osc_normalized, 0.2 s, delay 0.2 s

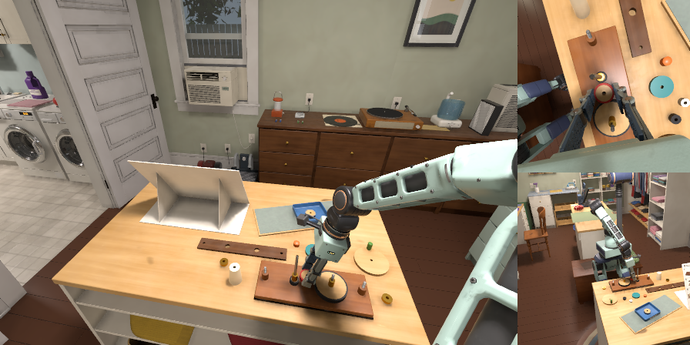R 446 -32 74, 5 25 -97, 98 -21 -1, 41. Base. Camera 10 131 684, 85 -4 -52, -4 -100 0

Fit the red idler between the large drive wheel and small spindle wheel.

[0.000, -0.003, -0.025, 0.000, 0.000, 0.000, 0.56, 0.000, 0.000, 0.000]
